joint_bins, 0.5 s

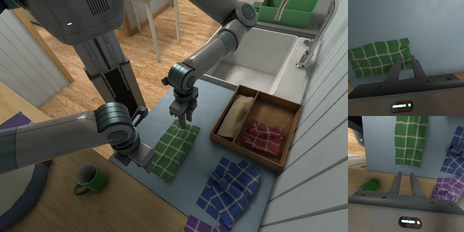R joints 77 28 -100 105 -106 77 -33, 546 -96 121, 0 1 -100, 92 39 0, 30. L joints 51 36 -83 117 54 -89 102, 449 140 45, 0 0 -100, -38 92 0, 36. Torso joints 880. Base. Camera 802 -78 669, -54 25 -81, 55 83 -11

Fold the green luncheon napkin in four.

128 128 128 128 128 128 128 60 118 128 128 121 117 139 132 91 128 128 128 128
